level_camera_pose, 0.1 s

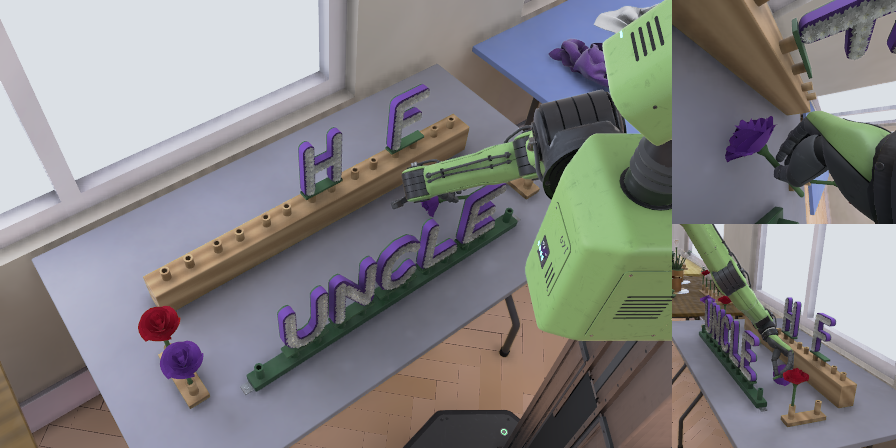R 301 1226 1055, 62 79 0, 4 -4 100, 6, tips 15 36 125, 21 57 125, 4 58 125, -13 58 122. Base. Camera 2055, 1 79 62, 100 -1 0
R575807514562579500504496600006t500500500i500500500m500500500r500500500 B500500500

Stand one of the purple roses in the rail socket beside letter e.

R577808514560580501504496600006i500501500
